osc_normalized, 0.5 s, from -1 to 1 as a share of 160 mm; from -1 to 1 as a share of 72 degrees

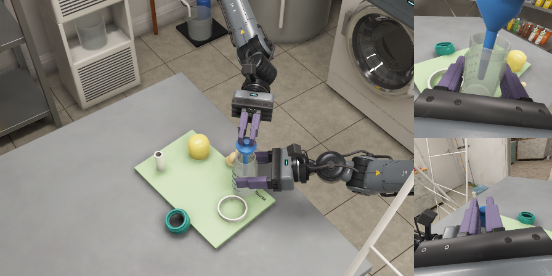R 514 19 998, 71 70 -9, 70 -71 1, 14. L 521 18 882, 75 -64 -17, -65 -76 0, 62. Camera 1011 632 1891, -36 -56 -75, -83 56 -3

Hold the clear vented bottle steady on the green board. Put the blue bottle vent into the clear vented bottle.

[0.001, -0.002, -0.245, 0.000, 0.000, 0.000, 0.99, 0.000, 0.000, 0.000, 0.000, 0.000, 0.000, -0.10]
